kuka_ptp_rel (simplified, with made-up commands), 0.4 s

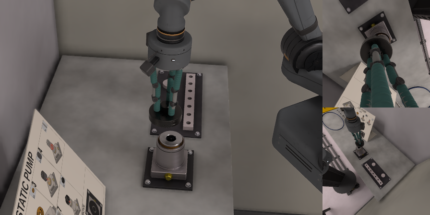R joints -18 -54 19 103 -18 66 75, 318 380 1057, 1 1 -100, -36 -93 -2, 28. Torso joints 812. Camera -591 926 1880, 68 -40 -62, -49 -87 3

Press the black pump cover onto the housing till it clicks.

PTP_REL {A1 0.87, A2 -3.63, A3 1.83, A4 6.50, A5 3.09, A6 -10.06, A7 5.93}
GRIP(18.1)
